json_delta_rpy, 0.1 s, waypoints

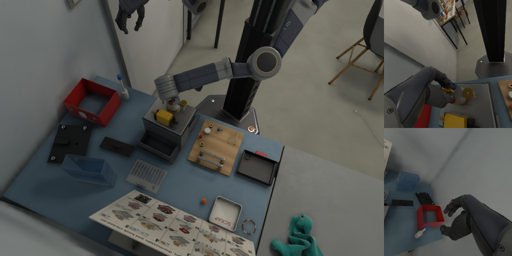R 458 -271 411, 25 -7 -97, 93 -25 26, 29, tips 15 24 124, 24 69 126, 7 69 125, -10 40 66, -21 39 60. L 484 -34 234, 0 0 -100, 70 71 0, 9, tips 17 -34 125, 24 -57 125, 7 -59 126, -10 -42 56, -22 -41 51. Base. Camera 898 404 1068, -38 -30 -88, -67 74 4

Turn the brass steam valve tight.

{"right": {"position": {"x": 0.3, "y": -0.7, "z": -0.3}, "rotation": {"roll": -0.2, "pitch": 0.0, "yaw": 0.3}, "thumb": {"thumb_x": 0.1, "thumb_y": 0.0, "thumb_z": 0.0}, "index": {"index_x": 0.2, "index_y": 0.8, "index_z": -0.6}, "middle": {"middle_x": 1.1, "middle_y": 1.1, "middle_z": -0.1}, "ring": {"ring_x": 0.0, "ring_y": 0.1, "ring_z": 0.0}, "little": {"little_x": 0.3, "little_y": -0.1, "little_z": 0.0}}, "left": {"position": {"x": 0.8, "y": -1.2, "z": 0.4}, "rotation": {"roll": 0.2, "pitch": 0.1, "yaw": 0.6}, "grip": 0.18, "thumb": {"thumb_x": -0.8, "thumb_y": 4.9, "thumb_z": 0.1}, "index": {"index_x": 0.1, "index_y": -5.8, "index_z": 0.0}, "middle": {"middle_x": 0.0, "middle_y": -4.7, "middle_z": -0.1}, "ring": {"ring_x": 0.6, "ring_y": 0.4, "ring_z": 0.7}, "little": {"little_x": 0.7, "little_y": 0.8, "little_z": 0.5}}, "base": {"forward": -0.3, "left": -0.1, "turn_left": 0.0}}
